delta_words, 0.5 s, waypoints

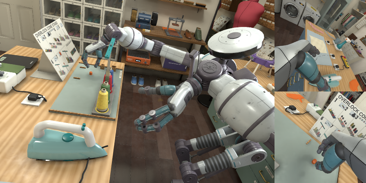R -198 564 1192, 0 100 0, -98 0 -19, 29, tips 21 34 153, 33 83 154, 9 84 154. L 79 360 518, -89 43 13, 3 -22 97, 119, tips 21 14 152, 30 -130 154, 6 -130 154. Base. Camera 1523, 9 51 85, 98 -18 0

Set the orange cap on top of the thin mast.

R down 43 close 5t500504500i500496500m500496500 L right 0 B500500500
